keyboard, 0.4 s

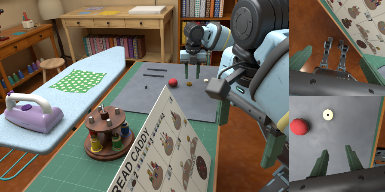R 190 490 971, 0 100 0, 99 0 -13, 39. L 159 293 319, 0 100 0, -33 0 94, 110. Base. Camera 592, -4 52 86, 100 7 0

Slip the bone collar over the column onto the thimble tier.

R> d62 f23 w68
